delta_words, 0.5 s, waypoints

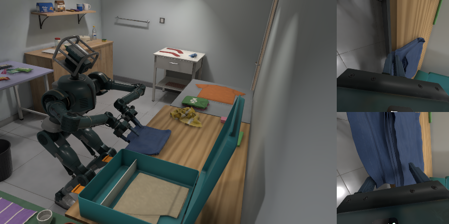R -145 860 1316, 80 59 -8, 57 -80 -22, 85. L -123 859 1472, 73 61 -30, 47 -77 -43, 6. Base. Camera 1646, 4 45 89, 100 -9 0

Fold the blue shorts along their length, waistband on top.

R left 10 up 4 away 4 tipaway 0 close 19 L right 0 tipaway 0 close 2 B500500500
